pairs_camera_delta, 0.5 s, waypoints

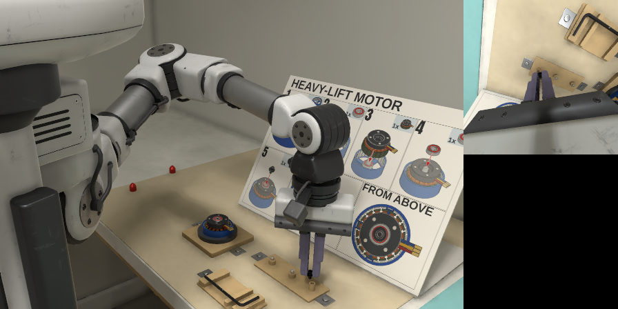R 123 174 738, 0 94 35, -97 -8 23, 7. Base. Camera 1332, 0 -93 -36

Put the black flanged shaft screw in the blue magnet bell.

position x=-88 y=-58 z=+79 rotation rx=+0.0 ry=-31.2 rz=-11.6 grip=-7 | base forward=+0 left=+0 turn_left=+0.0
